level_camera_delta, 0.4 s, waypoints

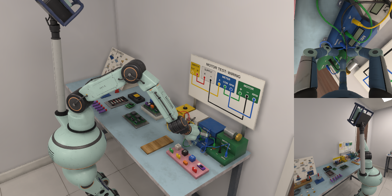R 290 901 1162, 59 68 44, 55 -74 39, 24, tips 0 -20 132, 17 10 132, -17 10 132. Base. Camera 998, -1 48 88, 100 2 0

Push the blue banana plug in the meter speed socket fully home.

R504517499499503501502t500500500i501501501m499501501
